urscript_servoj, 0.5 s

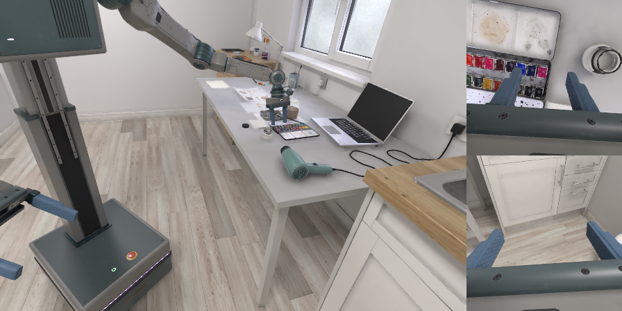R joints -4 24 115 51 -46 145, 574 -253 201, 80 46 -39, 54 -83 13, 110. L joints 14 54 51 65 -70 116, 498 755 61, 26 -8 -96, -48 -88 -6, 58. Torso joints 811. Camera 953 -298 528, -48 71 -52, 81 59 6
servoj([-0.0687, 0.4109, 2.0042, 0.8890, -0.8004, 2.5358]) # right
rq_move(0) # right
servoj([0.2508, 0.9490, 0.8865, 1.1431, -1.2236, 2.0296]) # left
rq_move(120) # left
set_torso([0.811])

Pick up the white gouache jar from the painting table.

servoj([-0.0674, 0.4094, 2.0004, 0.8896, -0.8001, 2.5334]) # right
servoj([-0.3480, 1.2082, 1.2427, 2.0471, -0.6699, 1.9492]) # left
